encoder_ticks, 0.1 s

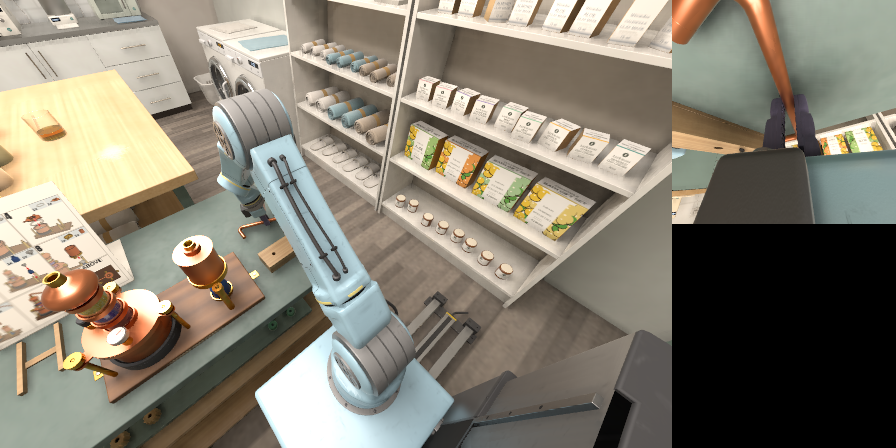R joints 1 42 -1 101 -29 48 -70, 576 -52 24, -5 -20 -98, 93 -36 2, 11. Torso joints 418. Base. Camera 0 134 643, 50 -43 -75, -65 -76 0
2061,2523,2041,3196,1713,2597,1252,11,418,0,0,2048

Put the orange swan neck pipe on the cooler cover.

2042,2462,2028,3234,1709,2551,1294,0,418,0,0,2048
